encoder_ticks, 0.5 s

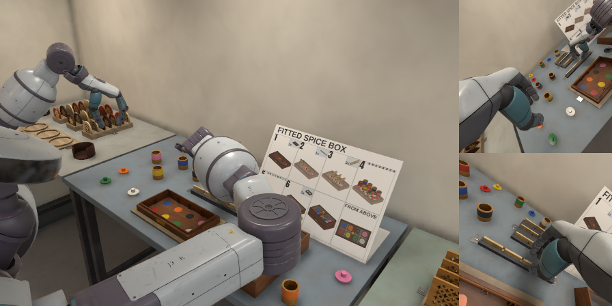R joints 131 1 -92 85 59 -75 72, 767 310 860, 0 0 -100, 95 30 1, 20, tips 21 38 153, 34 78 155, 9 78 155. L joints 5 75 76 115 88 -97 10, 496 620 1066, 0 0 -100, -100 0 0, 36, tips 21 -30 153, 30 -86 155, 6 -86 154. Torso joints 254. Base. Camera 238 -608 1511, 47 77 -43, 86 -51 1
3540,2056,1001,3016,2716,1197,2870,20,21,38,153,34,78,155,9,78,155,2102,2902,2913,3352,3046,941,2163,36,21,-30,153,30,-86,155,6,-86,154,254,0,0,2048

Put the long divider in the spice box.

3524,2057,993,3018,2698,1204,2877,7,21,43,153,34,69,155,9,69,155,2102,2902,2913,3352,3046,941,2163,36,21,-30,153,30,-86,155,6,-86,154,254,0,0,2048
